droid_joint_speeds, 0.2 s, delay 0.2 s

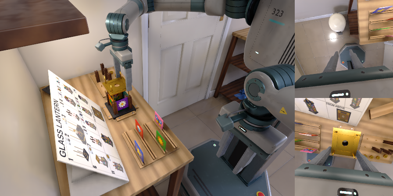R joints 74 64 -79 115 82 -90 46, 526 -374 153, 1 0 -100, 8 -100 0, 103. L joints 88 38 -94 138 85 -88 103, 407 140 178, 0 0 -100, 6 -100 0, 46. Torso joints 755. Base. Camera 719 265 630, -33 -67 -66, -90 45 -1

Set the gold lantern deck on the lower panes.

[-0.10, -0.02, -0.03, -0.04, -0.09, 0.09, -0.01, 0.28, 0.00, 0.00, 0.00, 0.00, 0.00, 0.00, 0.00, 0.64, 0.000, 0.000, 0.000, 0.00]
